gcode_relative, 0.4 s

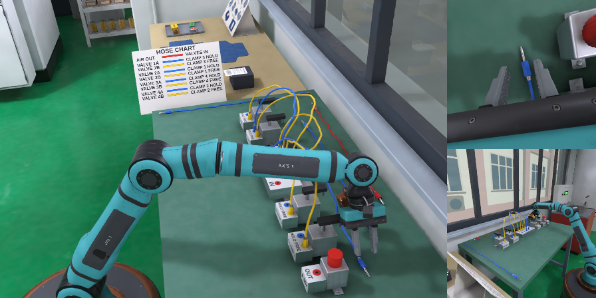R 950 156 66, 20 -36 -91, -87 -49 0, 36. Base. Camera 939 -778 1001, -31 77 -55, 94 34 -7

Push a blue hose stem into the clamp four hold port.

G91 G1 X-0.1 Y0.3 Z-0.6
